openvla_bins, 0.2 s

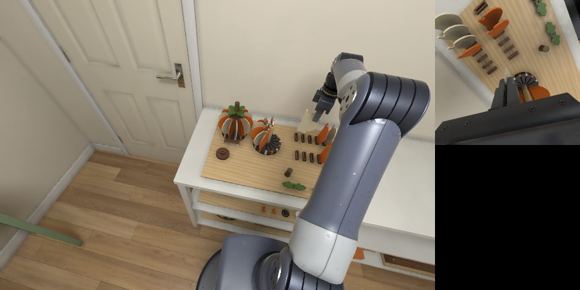R 403 -110 752, 0 61 79, -52 68 -52, 3. Base. Camera 1589, 0 -61 -79

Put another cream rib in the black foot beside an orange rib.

94 115 146 127 89 77 1 128 128 128
